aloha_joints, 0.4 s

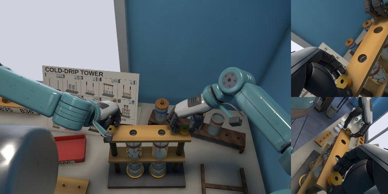R joints 115 67 -105 97 131 -74 -65, 440 -293 309, 0 0 -100, 1 100 0, 33, tips 15 22 125, 24 71 125, 7 70 125. L joints 116 7 -97 112 69 -79 95, 408 -68 310, 0 0 -100, -97 26 0, 33, tips 15 -22 124, 24 -70 125, 6 -70 125. Torso joints 332. Base. Camera 15 -220 894, 68 8 -73, 12 -99 1
[2.033, 0.120, -1.696, 1.961, 1.212, -1.381, 1.659, 0.34, 0.015, -0.022, 0.124, 0.024, -0.070, 0.125, 0.006, -0.070, 0.125, 2.013, 1.168, -1.832, 1.689, 2.279, -1.297, -1.127, 0.34, 0.015, 0.022, 0.125, 0.024, 0.071, 0.125, 0.007, 0.070, 0.125, 0.332, 0.000, 0.000, 0.000]

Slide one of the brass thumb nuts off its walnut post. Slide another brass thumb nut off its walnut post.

[1.980, 0.243, -1.677, 1.984, 1.217, -1.154, 1.238, 0.34, 0.015, -0.022, 0.125, 0.024, -0.070, 0.125, 0.006, -0.071, 0.125, 2.137, 1.341, -1.913, 2.003, 1.881, -1.003, -0.288, 0.35, 0.015, 0.022, 0.125, 0.024, 0.070, 0.125, 0.007, 0.069, 0.125, 0.332, 0.000, 0.000, 0.000]
